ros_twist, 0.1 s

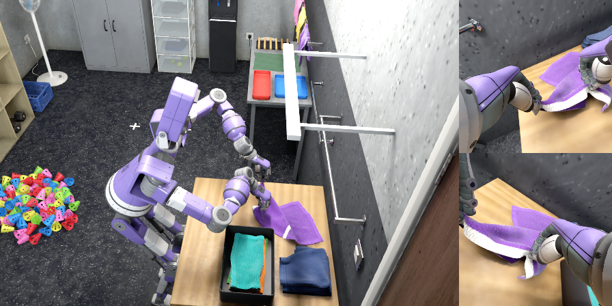R 535 27 859, -3 0 -100, 99 -14 -3, 0, tips 19 43 124, 20 59 124, 7 53 127, -13 51 121. L 533 175 893, 9 -26 -96, -100 -1 -9, 0, tips 15 -37 126, 22 -53 126, 9 -51 126, -13 -47 122. Base. Camera 473 -1353 2391, -6 75 -66, 100 10 2

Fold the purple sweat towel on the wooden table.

right_twist: {linear: {x: 0.004, y: 0.003, z: -0.005}, angular: {x: -0.07, y: 0.42, z: 0.13}}
right_gripper: {position: 0.000}
right_thumb: {thumb_x: 0.000, thumb_y: 0.000, thumb_z: 0.000}
right_index: {index_x: 0.000, index_y: 0.000, index_z: 0.000}
right_middle: {middle_x: 0.000, middle_y: 0.000, middle_z: 0.000}
right_ring: {ring_x: 0.000, ring_y: 0.000, ring_z: 0.000}
left_twist: {linear: {x: -0.001, y: 0.008, z: -0.002}, angular: {x: 0.00, y: 0.00, z: 0.00}}
left_gripper: {position: 0.000}
left_thumb: {thumb_x: 0.000, thumb_y: 0.000, thumb_z: 0.000}
left_index: {index_x: 0.000, index_y: 0.000, index_z: 0.000}
left_middle: {middle_x: 0.000, middle_y: 0.000, middle_z: 0.000}
left_ring: {ring_x: 0.000, ring_y: 0.000, ring_z: 0.000}
cmd_vel: {linear: {x: 0.000, y: 0.000}, angular: {z: 0.00}}
